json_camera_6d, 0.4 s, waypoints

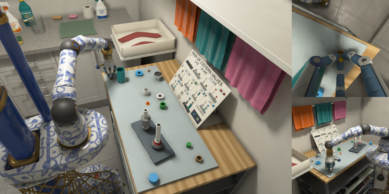R -252 -157 1497, 1 72 69, -21 -68 70, 8, tips 0 -10 146, 11 6 146, -11 6 146. Base. Camera 1815, 0 -72 -70
{"arm": {"position": [-0.252, -0.157, 1.497], "rotation": [-0.977, 0.153, -0.149, -0.214, -0.678, 0.704], "gripper": 0.008, "thumb": [0.000, -0.010, 0.146], "index": [0.011, 0.006, 0.146], "middle": [-0.011, 0.006, 0.146]}, "base": [0.000, 0.000, 0.000]}

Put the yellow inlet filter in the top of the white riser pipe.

{"arm": {"position": [-0.252, -0.161, 1.493], "rotation": [-0.977, 0.153, -0.149, -0.214, -0.678, 0.704], "gripper": 0.000, "thumb": [0.000, 0.003, 0.139], "index": [-0.005, -0.003, 0.135], "middle": [0.005, -0.003, 0.135]}, "base": [0.000, 0.000, 0.000]}
